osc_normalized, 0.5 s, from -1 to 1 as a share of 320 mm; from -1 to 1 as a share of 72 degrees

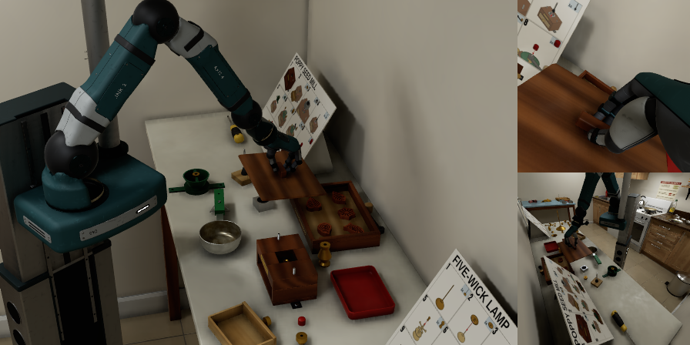R 157 556 181, -21 9 -97, 50 87 -3, 11, tips 15 33 124, 21 58 126, 4 59 125. Base. Camera 1417 -749 1245, -62 60 -51, 70 72 -1

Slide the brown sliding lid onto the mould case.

[0.002, -0.057, -0.142, -0.005, 0.003, -0.008, 1.00, 0.000, 0.000, 0.000, 0.000, 0.000, 0.000, 0.000, 0.000, 0.000, -0.001, 0.000, 0.000]
